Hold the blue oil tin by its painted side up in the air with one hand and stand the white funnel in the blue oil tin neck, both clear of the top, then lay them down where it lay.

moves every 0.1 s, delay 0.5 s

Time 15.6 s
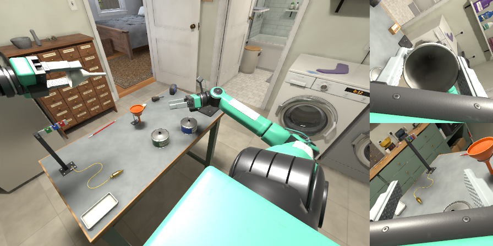C541 R484604394402509481486539591088e600612336 L423549360564520574561428468066e380587241

R541531514513500491500 L514497484490502512500e502469503
R526527510511500492500e503499496 L511498486492502510500
R509521505508501494500e500499499 L508498490495501507500
R500511501505500497500 L504498494497501504500
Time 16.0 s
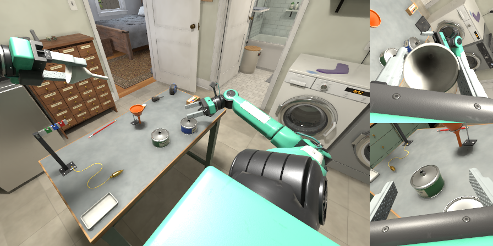C541 R503618401404526486492522597102e605611330 L429545354559545567574438476066e377572242

R500504499502500499500 L501500496
R500499499 L501499498500500500500
L501499498
hold
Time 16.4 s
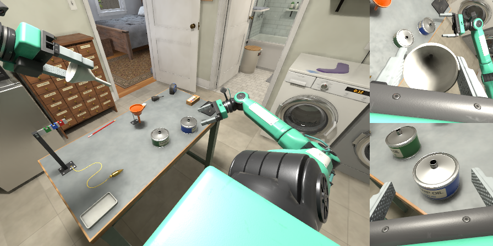C541 R519631407408539492493504600108e608611327 L435544349551564557584449482066e377558243

hold
hold
hold
hold
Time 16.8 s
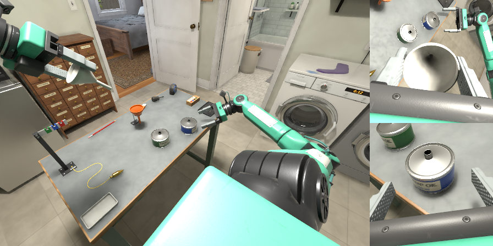C541 R519635408410542494494500600108e608611326 L436545347549567555586452482066e378556243

R499498499
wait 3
R493506498
R484514497
R477520497
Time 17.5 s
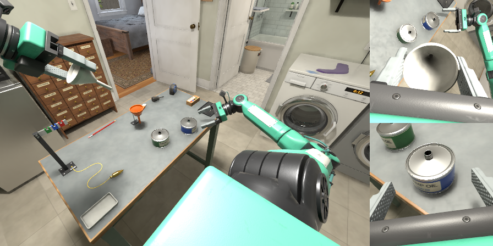C541 R519635408410542494494500600108e608611327 L436545347549567555586452482066e378556243

R474521498
R475517498
R478511497
R480506497
R482504497
